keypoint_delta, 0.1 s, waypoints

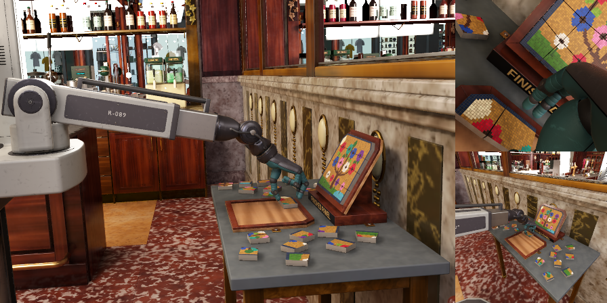R 168 367 1391, 5 100 0, 99 -4 13, 48, tips 16 12 122, 24 76 123, 6 75 123, -8 29 65, -17 31 56. Base. Camera 410, -1 16 99, 100 4 0

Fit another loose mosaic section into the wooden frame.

R502487486488500499511499503t500494500i500508500m500510500r500499505l500500508 B500500500
